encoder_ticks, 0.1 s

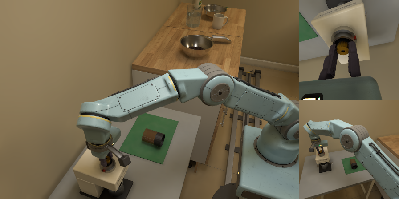R joints -30 54 11 50 -36 91 15, 617 379 202, 0 0 -100, 7 100 0, 22. Torso joints 513. Base. Camera 340 717 813, 27 -71 -65, -94 -35 0
1706,2661,2171,2621,1639,3083,2224,22,513,0,0,2048

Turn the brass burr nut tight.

1689,2669,2109,2600,1692,3096,2504,0,513,0,0,2048
